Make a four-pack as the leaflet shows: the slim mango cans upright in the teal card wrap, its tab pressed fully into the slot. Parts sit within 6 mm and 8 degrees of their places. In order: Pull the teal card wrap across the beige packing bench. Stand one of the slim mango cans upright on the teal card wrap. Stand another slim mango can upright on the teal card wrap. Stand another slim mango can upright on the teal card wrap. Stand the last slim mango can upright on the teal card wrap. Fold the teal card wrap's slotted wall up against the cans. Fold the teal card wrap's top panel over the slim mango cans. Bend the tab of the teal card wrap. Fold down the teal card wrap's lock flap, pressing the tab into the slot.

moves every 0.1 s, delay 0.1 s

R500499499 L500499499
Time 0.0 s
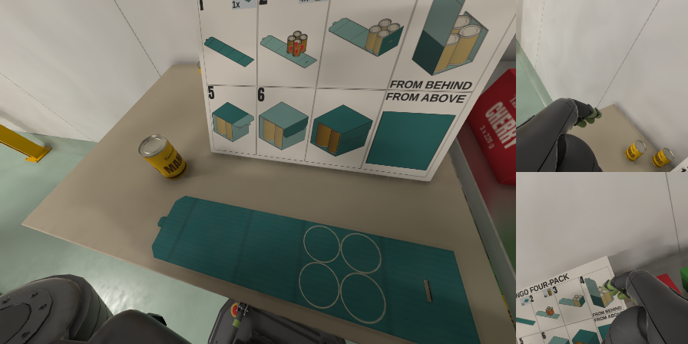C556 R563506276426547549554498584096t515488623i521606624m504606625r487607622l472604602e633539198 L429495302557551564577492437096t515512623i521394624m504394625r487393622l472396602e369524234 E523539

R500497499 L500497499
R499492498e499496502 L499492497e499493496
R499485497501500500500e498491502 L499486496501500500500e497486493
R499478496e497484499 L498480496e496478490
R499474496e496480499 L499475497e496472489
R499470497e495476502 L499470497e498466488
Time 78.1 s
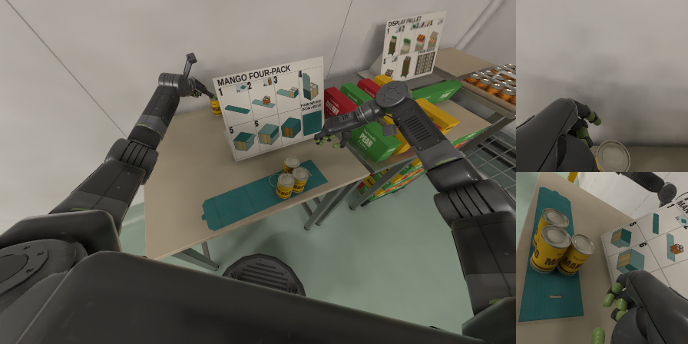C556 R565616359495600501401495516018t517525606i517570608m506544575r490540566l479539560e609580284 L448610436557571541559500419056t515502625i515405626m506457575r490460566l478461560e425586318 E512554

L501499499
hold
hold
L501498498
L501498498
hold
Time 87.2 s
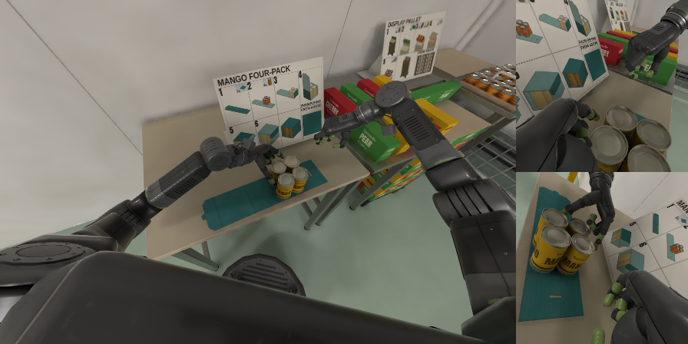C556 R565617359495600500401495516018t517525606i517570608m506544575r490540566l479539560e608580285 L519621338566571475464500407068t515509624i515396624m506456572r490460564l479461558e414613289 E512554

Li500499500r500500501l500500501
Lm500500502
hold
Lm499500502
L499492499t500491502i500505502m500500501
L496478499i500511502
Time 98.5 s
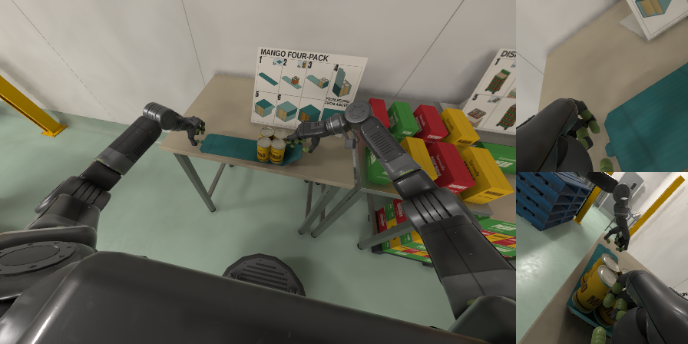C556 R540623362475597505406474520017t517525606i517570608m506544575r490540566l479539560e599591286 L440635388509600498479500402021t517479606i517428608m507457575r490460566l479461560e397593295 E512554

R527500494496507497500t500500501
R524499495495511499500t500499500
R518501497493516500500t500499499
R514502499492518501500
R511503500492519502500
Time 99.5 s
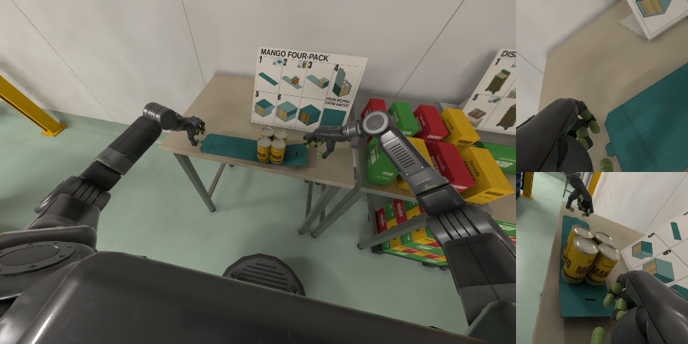C556 R556626361474596495427484567017t517525606i517570608m506544575r490540566l479539560e610592277 L440635388509600498479500402021t517479606i517428608m507457575r490460566l479461560e397593295 E512554

R512504500492520502500e510498491
R511503500492520502500
R512504500492520502500
R512503500492520502500
R512503499492520502500
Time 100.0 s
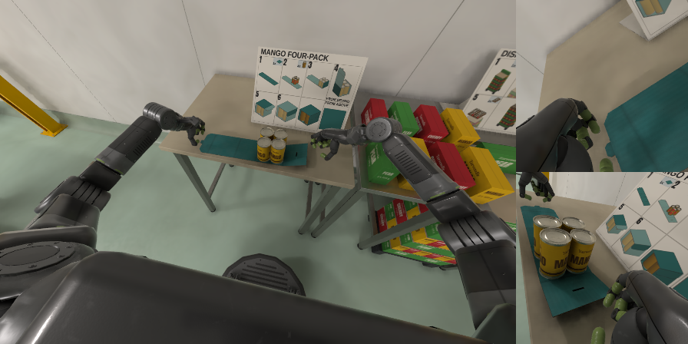C556 R561628361468594491453493588017t517525606i517570608m506544575r490540566l479539560e614591273 L440635388509600498479500402021t517479606i517428608m507457575r490460566l479461560e397593295 E512554

R511503500492519503500
R507502499495513502500
hold
R501499499
hold
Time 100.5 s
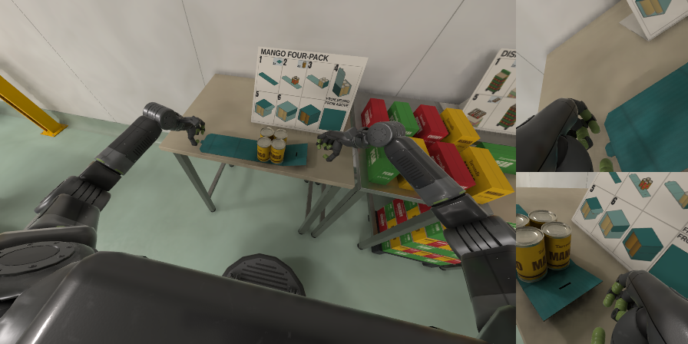C556 R564629361464593490473500596017t517525606i517570608m506544575r490540566l479539560e616591270 L440635388509600498479500402021t517479606i517428608m507457575r490460566l479461560e397593295 E512554

hold
Rt504501501i500503502
Rt525514503i499520508m499502516r500499505l500500501
Rt544533496i501548505m498527544r498507531l500500514
Rt544550482i504558493m498578544r494547553l493522540
Rt522557470i508549481m499598513r489592533l481565535
Rt494550470i509526484m500580481r491592499l479576511
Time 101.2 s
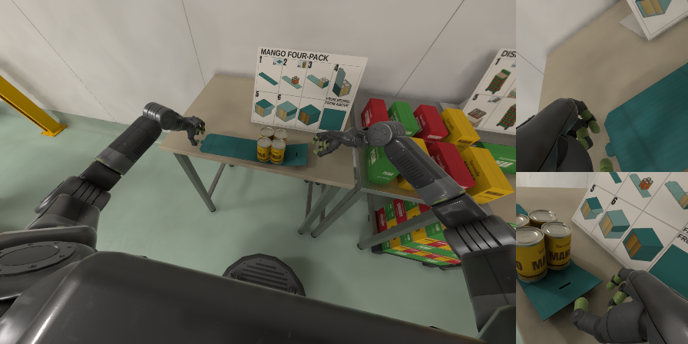C556 R564629361464593490473500596032t567564599i519626610m504596627r484565615l476549592e616591270 L440635388509600498479500402021t517479606i517428608m507457575r490460566l479461560e397593295 E512554

Rt490529479i506510491r500552482l488555488
Rt494510492i502499502m500510491l498518491
Rt499493506i494477519m500479514r503493505l500504497
Rt494478514i491445530m500427519r503455516l503480511
Rt482465514i492419522m501400485r506414496l511444508
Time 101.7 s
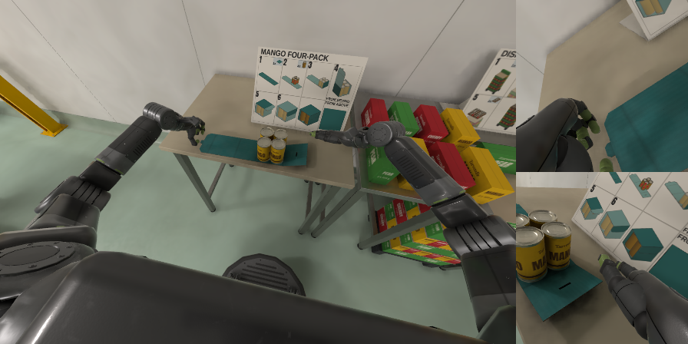C556 R564629361464593490473500596026t561601575i524636605m504646609r482636606l459616592e616591270 L440635388509600498479500402021t517479606i517428608m507457575r490460566l479461560e397593295 E512554

Rt470458503i497434507m502422455r507417459l517427478
Rt471464494i501464498m502467455r506453447l513447461
Rt480477493i500491498l508482465
Rt491491495i500497499m500499493l503498486
Rt496497496r500500497l501500494
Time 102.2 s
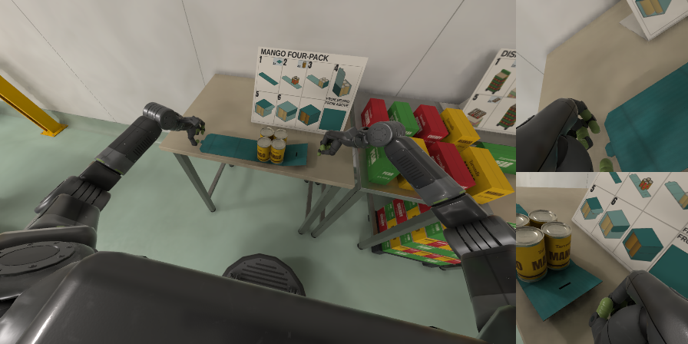C556 R564629361464593490473500596000t528548585i517551625m506544577r490540569l477538567e616591270 L440635388509600498479500402021t517479606i517428608m507457575r490460566l479461560e397593295 E512554

R496501500499504502500t497498498m500500499l501500496
R489506502499510506500t499499499
R483509503498515509500t499500499
R481510504499517511500t499500499
R483506504499517512500
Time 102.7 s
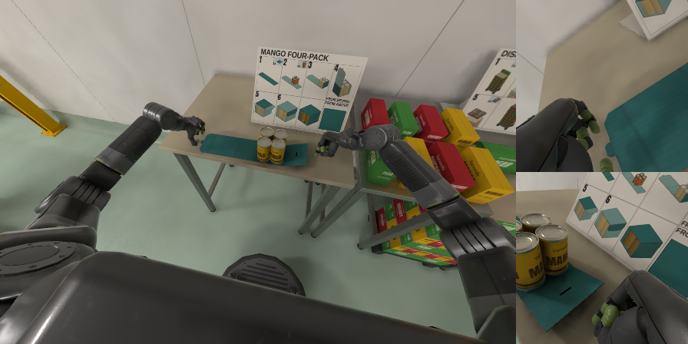C556 R560631362457590493483500598000t522544581i517547624m506544574r490540566l478539560e614594269 L440635388509600498479500402021t517479606i517428608m507457575r490460566l479461560e397593295 E512554

R486503502500517514500
R490498500500515515500
R493496499501513517500
R494494499502511518500
R495495499503511518500
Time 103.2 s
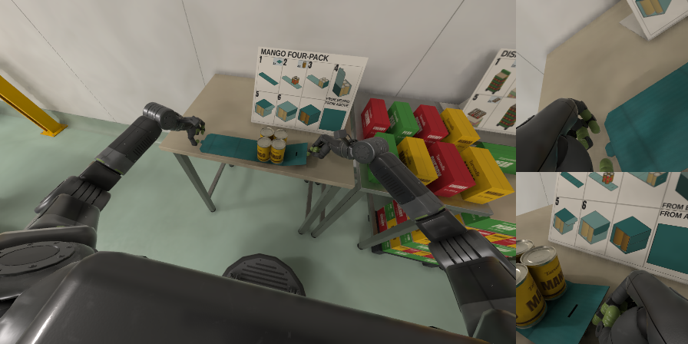C556 R554632364438578505508500600000t521544580i517547624m506544574r490540566l478539560e612601265 L440635388509600498479500402021t517479606i517428608m507457575r490460566l479461560e397593295 E512554

R493494499503509519500
R490493500503506519500
R486491501504504520500i499503501
R483491503504502520500
R480493503504501520500
